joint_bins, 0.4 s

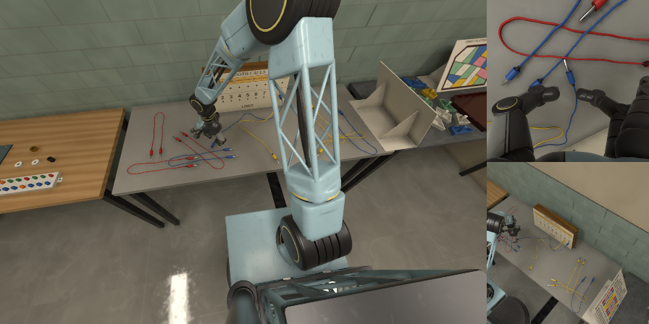R joints -9 33 22 114 -27 33 4, 615 266 57, 9 0 -100, 70 72 6, 27, tips 0 -26 158, 30 125 157, 0 24 160, -30 122 160. Torso joints 495. Base. Camera 8 194 782, 52 -8 -85, -14 -99 0

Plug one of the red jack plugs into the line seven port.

77 133 104 110 151 149 227 44 128 128 128 128 128 128 128 128 128 128 128 128 128 128 128 128
